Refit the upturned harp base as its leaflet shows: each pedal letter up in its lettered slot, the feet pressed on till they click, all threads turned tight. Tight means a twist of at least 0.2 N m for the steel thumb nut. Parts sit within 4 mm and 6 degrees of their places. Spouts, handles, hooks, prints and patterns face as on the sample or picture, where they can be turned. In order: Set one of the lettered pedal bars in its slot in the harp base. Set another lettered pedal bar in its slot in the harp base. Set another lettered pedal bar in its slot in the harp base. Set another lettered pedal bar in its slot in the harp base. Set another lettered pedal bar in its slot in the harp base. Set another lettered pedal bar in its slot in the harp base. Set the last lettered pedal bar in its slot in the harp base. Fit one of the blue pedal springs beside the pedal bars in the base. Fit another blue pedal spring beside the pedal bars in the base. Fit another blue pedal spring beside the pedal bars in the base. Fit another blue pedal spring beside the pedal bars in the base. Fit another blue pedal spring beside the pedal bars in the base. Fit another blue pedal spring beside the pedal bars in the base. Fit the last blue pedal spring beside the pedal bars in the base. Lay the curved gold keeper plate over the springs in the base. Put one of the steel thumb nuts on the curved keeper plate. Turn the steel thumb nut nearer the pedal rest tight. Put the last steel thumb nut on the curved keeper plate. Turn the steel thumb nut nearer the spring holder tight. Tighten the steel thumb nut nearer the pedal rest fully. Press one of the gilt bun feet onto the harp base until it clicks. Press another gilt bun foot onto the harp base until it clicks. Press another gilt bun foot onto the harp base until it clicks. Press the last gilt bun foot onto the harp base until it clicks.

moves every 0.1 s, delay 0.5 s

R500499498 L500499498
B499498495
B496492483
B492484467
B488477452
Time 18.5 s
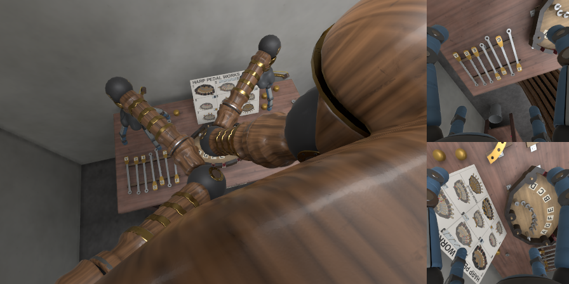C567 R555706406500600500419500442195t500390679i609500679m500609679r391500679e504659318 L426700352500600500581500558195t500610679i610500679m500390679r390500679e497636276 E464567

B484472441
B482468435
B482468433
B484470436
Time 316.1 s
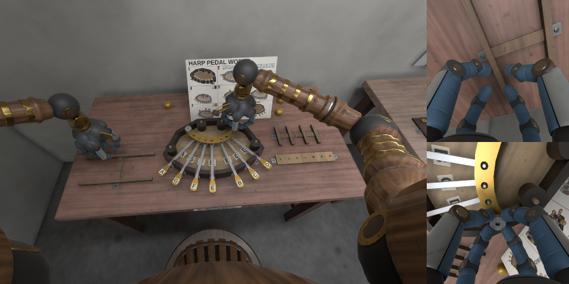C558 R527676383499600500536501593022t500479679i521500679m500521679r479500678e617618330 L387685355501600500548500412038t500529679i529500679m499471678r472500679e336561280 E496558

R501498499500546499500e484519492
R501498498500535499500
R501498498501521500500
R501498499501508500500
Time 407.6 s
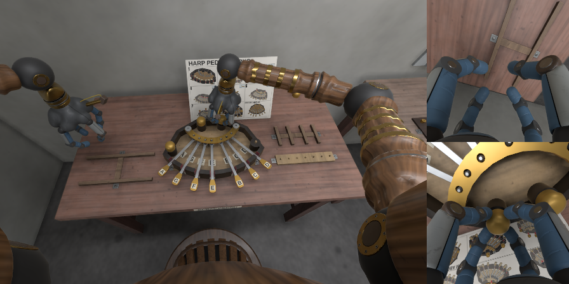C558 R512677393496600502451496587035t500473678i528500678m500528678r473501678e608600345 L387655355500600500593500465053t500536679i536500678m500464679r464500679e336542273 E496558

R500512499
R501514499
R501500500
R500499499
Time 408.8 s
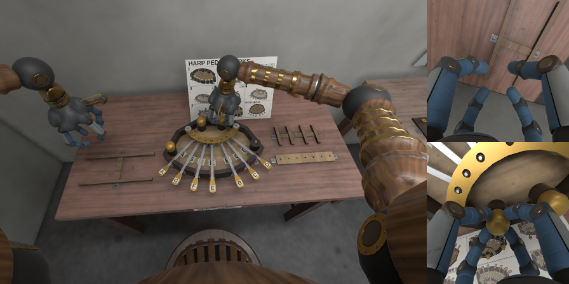C558 R512678393496600502451496587034t500473678i527500677m500527678r473500678e608601345 L387655355500600500593500465053t500536679i536500678m500464679r464500679e336542274 E496558

R501499499500500500500
hold
hold
hold
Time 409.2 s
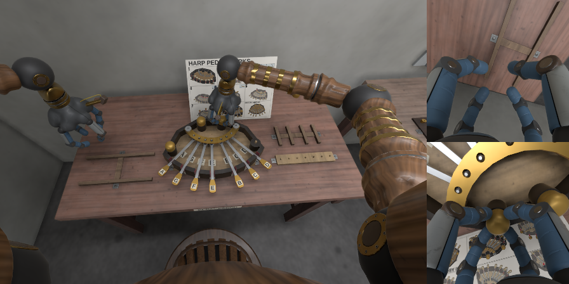C558 R512678393496600502451496587034t500473678i527500677m500527678r473500678e608601344 L387655355500600500593500465053t500536679i536500678m500464679r464500679e336542273 E496558

Rt500520489i470500483m500470483r530500482
Rt500509496i487500494m500487494r513500494
Rt500499500i500500501m500500501r500500501
Rt500499500i501500500m500501500r499500500
Rt500499499i501500499m500501499r499500499
Rt500499499i501500499m500501499r499500499
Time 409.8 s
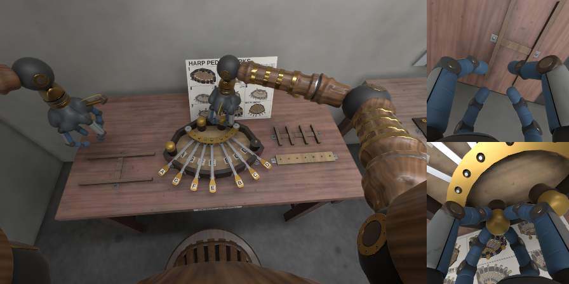C558 R512678393496600502451496587035t500473678i527500678m500528678r473501678e608601344 L387655355500600500594500465053t500536679i536500678m500464679r464500679e336542273 E496558

Rt500496499i504500499m500504499r496500499
Rt500493500i507500500m500506500r493500500
Rt500494501i506500501
Rm500503501
R501499499t500499501r499500501
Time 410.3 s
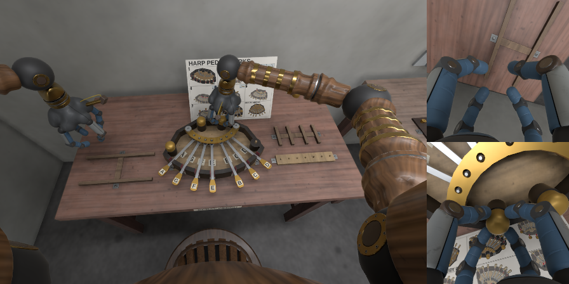C558 R512678393496600502451496587040t500471678i530500678m500530678r470500678e608601345 L387655355500600500594500465053t500536679i536500678m500464679r464500679e336542273 E496558

R501493499m500501501
R501485499501500501500
R508479503
R519476509
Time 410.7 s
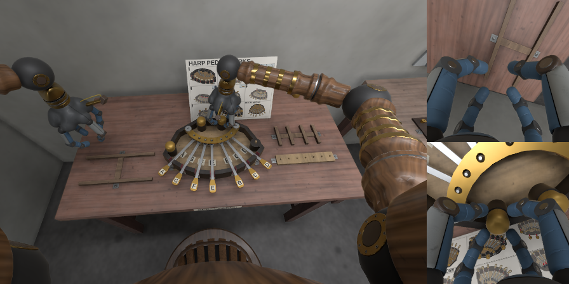C558 R512678393496600502451496587052t500464678i536500678m500535678r464500678e608601345 L387655355500600500593500465053t500536679i536500678m500464679r464500679e336542273 E496558

R529476516e515484498
R536479520e516484497
R539481521e517486495
R540483522e515488495
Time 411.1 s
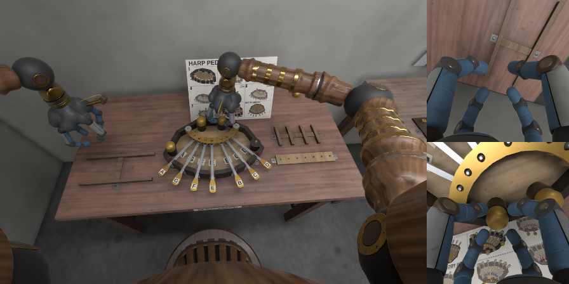C558 R512674393495600503451495587053t500464679i536500678m500537679r464500679e609600344 L387655355500600500593500465053t500536679i536500678m500464679r464500679e336542273 E496558

R538485521e513489495
R534486519e510491496
R527489514e507491498
R519493509e503494500
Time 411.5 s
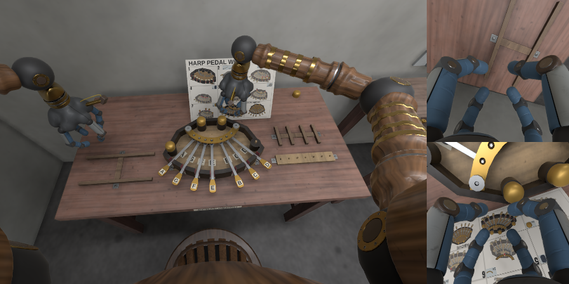C558 R525664401495600503451495587053t500464679i536500678m500537679r464501679e616594343 L387654355500600500593500465053t500536679i536500678m500464679r464500679e336542273 E496558

R510496504e500497501
R504498501e497500502
hold
hold
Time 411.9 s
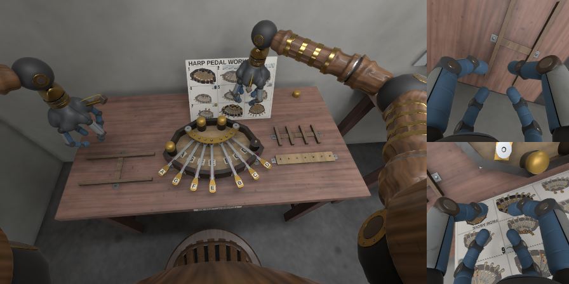C558 R540658410495600502451495587053t500464679i536500678m500537679r464501679e623589340 L387655355500600500593500465053t500536679i536500678m500464679r464500679e336542273 E496558

hold
hold
hold
R501500499
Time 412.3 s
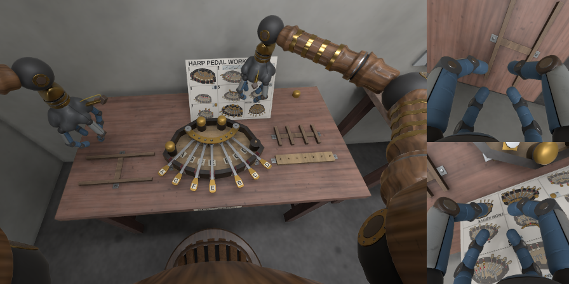C558 R544657412495600503451495587053t500464679i536500678m500537679r464500679e625588339 L387655355500600500593500465053t500536679i536500678m500464679r464500679e336542273 E496558

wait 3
R501499499
Re497501502 Le501503503
R501498499e497503503 Le501504502
Re498505503 L501498499e501505501
Re498506503 Le502506501
Re498507503 Le502507500
Re498508504 Le502508500
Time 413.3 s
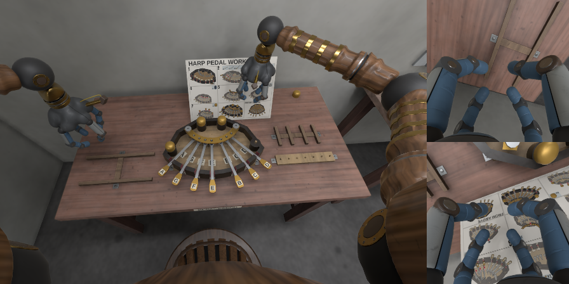C558 R544657412495600503451495587053t500464679i536500678m500537679r464500679e625588339 L387655355500600500593500465053t500536679i536500678m500464679r464500679e336542273 E496558

Re498509504 Le502509500
Re497510504 Le502509499
Re497510504 Le502509499
Re497509504 Le502510499
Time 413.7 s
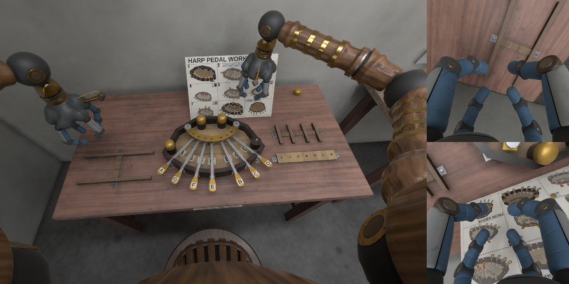C558 R544652412495600503451495587053t500464679i536500678m500537679r464500679e625585340 L387650355500600500593500465053t500536679i536500678m500464679r464500679e336538272 E496558

Re497509504 Le503510499
Re497511504 Le503511499
Re497511504 Le503512499
Re497509504 Le503511500
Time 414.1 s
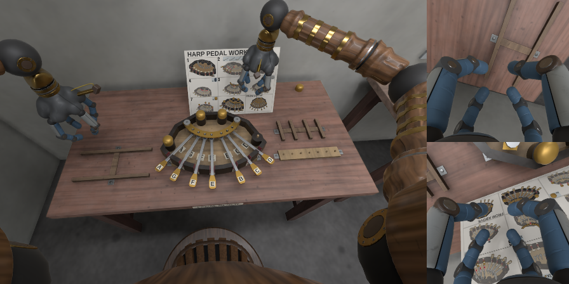C558 R544644412495600503452495587053t500464679i536500678m500537679r464500679e625581340 L387642355500600500594500465053t500536679i536500678m500464679r464500679e337533271 E496558

Re497508503 Le503509500
R501500499e497507503 L500500499e502508501
Re497506503 Le501508502
hold
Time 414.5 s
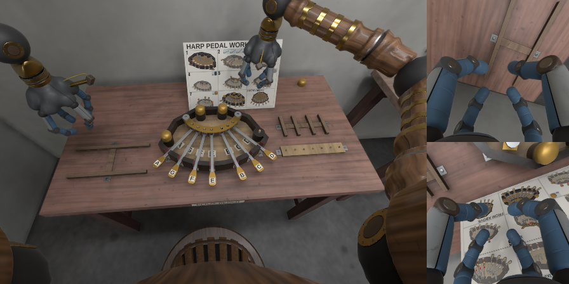C558 R544635412495600503452495587053t500464679i536500678m500537679r464500679e625576341 L387633355500600500594500465053t500536679i536500678m500464679r464500679e338528268 E496558

Re497504502 L501500499e501504503
hold
hold
hold
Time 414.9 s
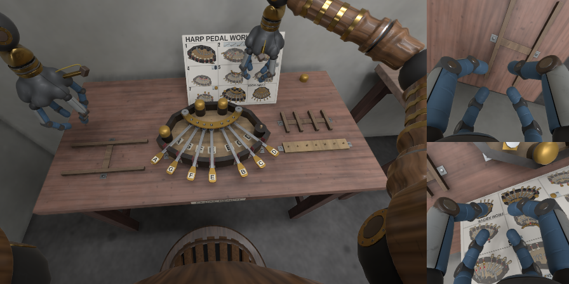C558 R544628412495600503451495587053t500464679i536500678m500537679r464500679e625572342 L387626355500600500593500464053t500536679i536500678m500464679r464500679e339525267 E496558

hold
hold
R501500497 B501500500
R501500495 B503500500
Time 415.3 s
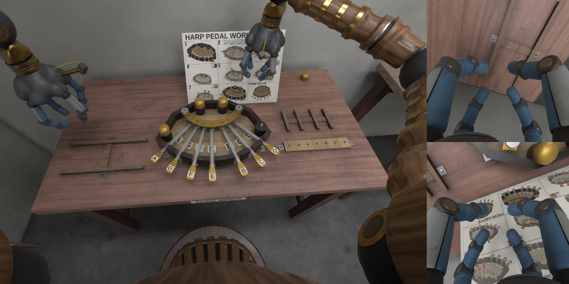C558 R544627412495600503451495587053t500464679i536500678m500537679r464501679e625572342 L387624355500600500593500464053t500536679i536500678m500464679r464500679e339524266 E496558

R502500492 B507500500
R502500490 B510500500
R502500489 B512500500
R501500487 B513500500
R502499485 B514500500
R502499485 B514500500
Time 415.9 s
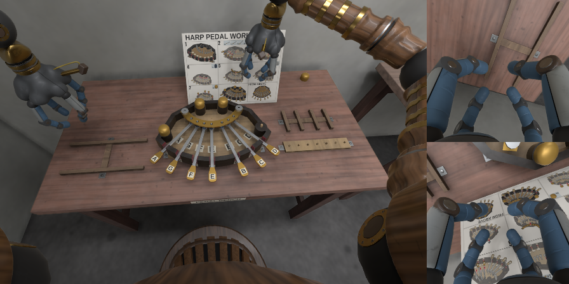C558 R544627412495600503451495587053t500464679i536500678m500537679r464500679e625572342 L387624355500600500593500465053t500536679i536500678m500464679r464500679e339524267 E496558

R502499486 B513500500
R501499487e504499497 B512500500
R501499489 B510500500
R502499492 B507500500
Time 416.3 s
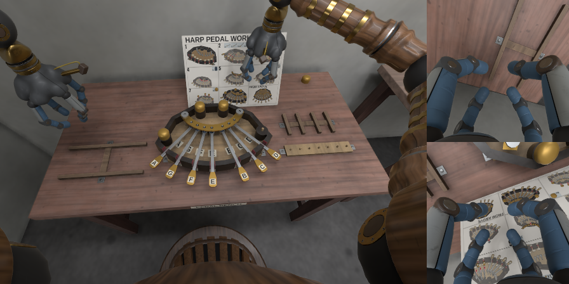C558 R544627407495600503451495587053t500464679i536500678m500537679r464501679e628573340 L387625355500600500593500465053t500536679i536500678m500464679r464500679e339524267 E496558

R501500495 B504500500
R501499497
hold
hold
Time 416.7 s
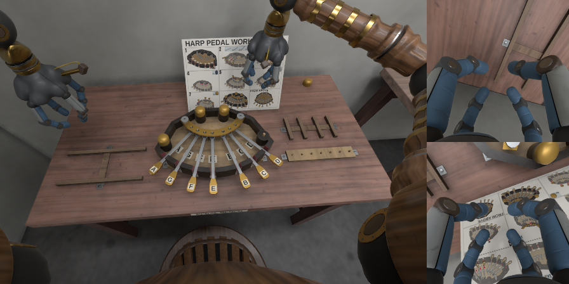C558 R545627401495600503452495587053t500464679i536500678m500537679r464500679e631574337 L387625355500600500593500465053t500536679i536500678m500464679r464500679e339524266 E496558

hold
hold
R507497500t500498500i502500500m500501500r498500500
R516495501
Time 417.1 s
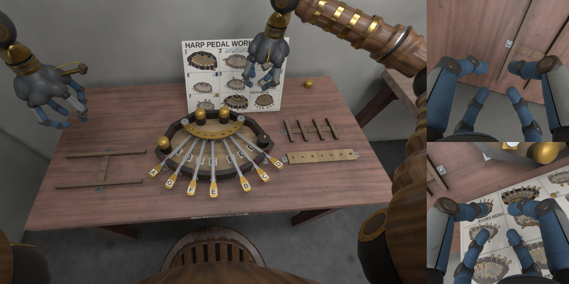C558 R545627399495600503452495587053t500464679i536500678m500537679r464501679e632574336 L387625355500600500593500465053t500536679i536500678m500464679r464500679e339524266 E496558

R529498503500500500500
R540504505e517500485
R547508507500500499500
R549510507
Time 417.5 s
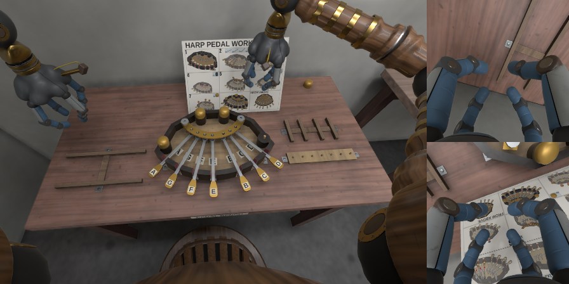C558 R545627399495600503452495587053t500464679i536500678m500537679r464500679e632574337 L387625355500600500593500465053t500536679i536500678m500464679r464500679e339524267 E496558

R550511507
R550512507499500499500e515505482
R549513508e512503485
R547513510e509502489
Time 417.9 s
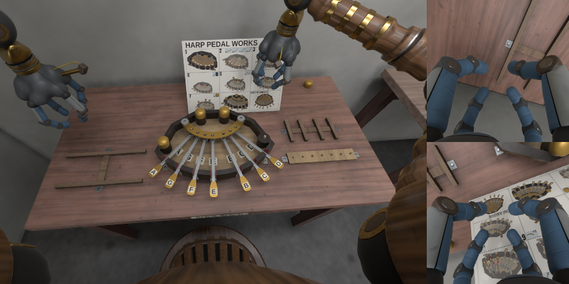C558 R556626401495600502451496587056t500462679i538500679m500537679r462501679e638573332 L387624355500600500593500465053t500536679i536500678m500464679r464500679e339524266 E496558

R546514513e507503491
R545514516500500498500
R542516521
R538518526
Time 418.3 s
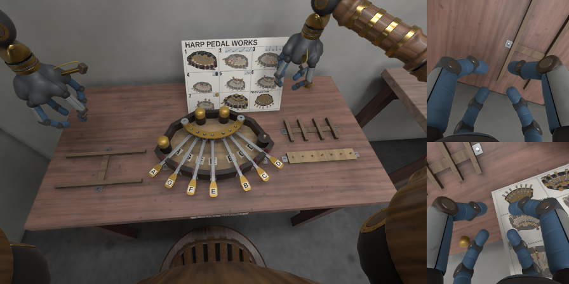C558 R578632405496600502451497587056t500462679i538500679m500538679r462501679e646576323 L387624355500600500594500465053t500536679i536500678m500464679r464500679e339524267 E496558

R532519531e486501518
R526519536501500498500
R521519540
R516520542501500498500
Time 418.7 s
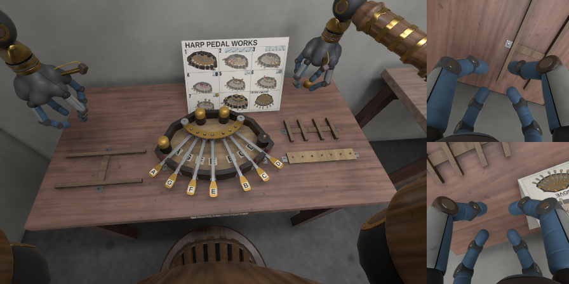C558 R598638411497600501451498587056t500462679i538500679m500538679r462501679e649577318 L387624355500600500593500465053t500536679i536500678m500464679r464500679e339524267 E496558

R513521540
R511520536501501498500
R507517524
R502513512
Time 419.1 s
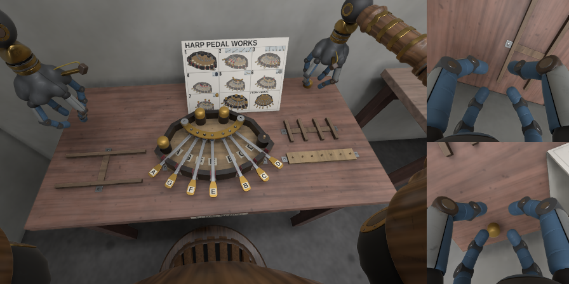C558 R613647424498600500451499587056t500462679i538500679m500538679r462501679e644579324 L387625355500600500593500465053t500536679i536500678m500464679r464500679e339524267 E496558

R501507503
hold
R499499499
hold
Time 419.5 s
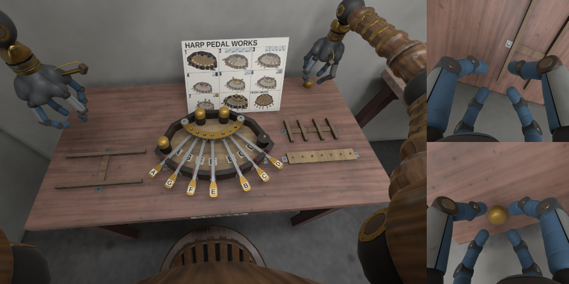C558 R620656441498600499451500587056t500462679i538500679m500538679r462501679e629581337 L387625355500600500593500465053t500536679i536500678m500464679r464500679e339524266 E496558

hold
hold
R499499499
R499499499
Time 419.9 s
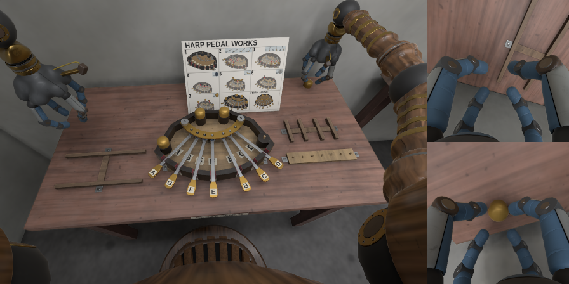C558 R622660445500600500452500587056t500462679i538500679m500538679r462500679e625582340 L387625355500600500593500465053t500536679i536500678m500464679r464500679e339524266 E496558

hold
hold
R500503496500499500500
R500507494e499502501
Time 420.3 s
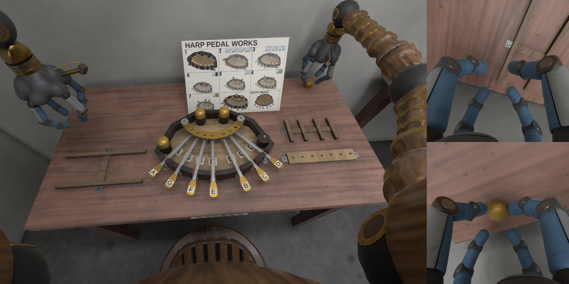C558 R621660445500600500452500587056t500462679i538500679m500538679r462501679e625582340 L387625355500600500593500465053t500536679i536500678m500464679r464500679e339524266 E496558

R500511495e497502503
R500512498e493505505
R500512499
R500511499
R500506498
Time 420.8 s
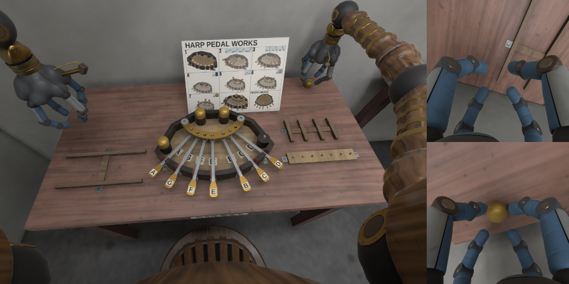C558 R621661444500600500451500587056t500462679i538500679m500538679r462501679e625582340 L387625355500600500593500465053t500536679i536500678m500464679r464500679e339524266 E496558

hold
hold
Rt500502500i498500500m500497500r503499500
Rt500505500i496500500m500495500r505499500
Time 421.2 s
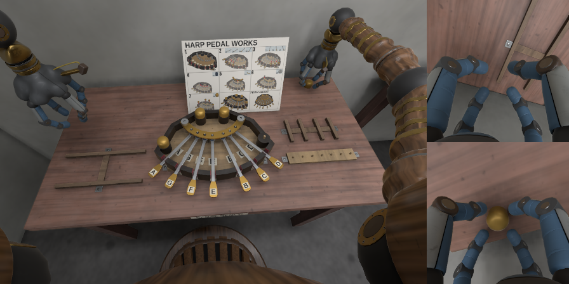C558 R621667444500600500451500587056t500462679i538500679m500538679r462501679e625584340 L387625355500600500593500465053t500536679i536500678m500464679r464500679e339524266 E496558

Rm500495500r505500500
Rt500505500i496500500m500494500r506500500
Rt500505500i496500500m500494500r506500500
Rt500505500i496500500m500494500r506500500
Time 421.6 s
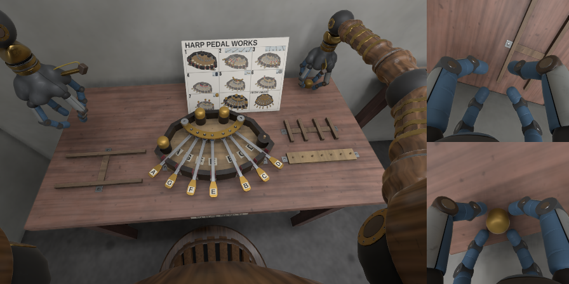C558 R621668444500600500451500587056t500462679i538500679m500538679r462500679e625585339 L387624355500600500593500465053t500536679i536500678m500464679r464500679e339524266 E496558

Rt500505500i496500500m500494499r506500499
Rt500499500i496500500m500499499r501500499
Ri495500500
Rt500505498i496500498m500493497r507500497
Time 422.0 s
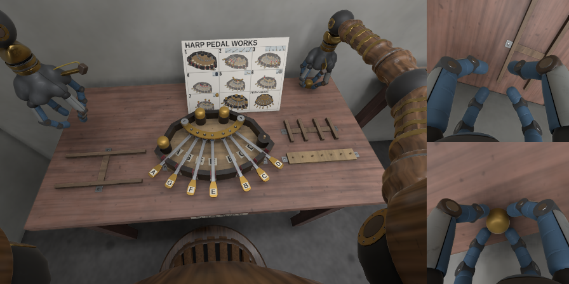C558 R621668444500600500451500587044t500468679i534500679m500531679r468500679e625585339 L387625355500600500593500465053t500536679i536500678m500464679r464500679e339524266 E496558

Rt500510496i491500495m500487495r513500495
Ri490500495m500487495
hold
hold
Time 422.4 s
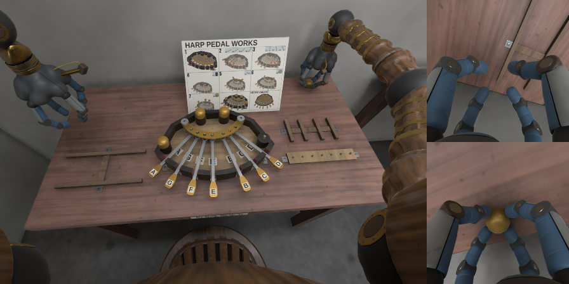C558 R621668444500600500451500587040t500469679i530500679m500529679r471500679e625585339 L387625355500600500593500465053t500536679i536500678m500464679r464500679e339524266 E496558

hold
hold
hold
hold
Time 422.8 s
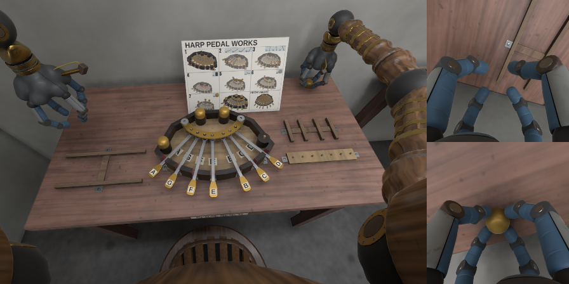C558 R621668444500600500451500587037t500471679i529500678m500528679r472500679e625585339 L387624355500600500593500465053t500536679i536500678m500464679r464500679e339524266 E496558

R500491498
R499483495
R495478484
R490478471
R487480461499500500500m500487495r512500495e529497476
R484482456499500500500t500509496i489501495m500485494r514500494e529497473
R481483454t500510495i487501494m500484492r515501493e526499474
R480485454t500511495m500483492r516501492e522501475
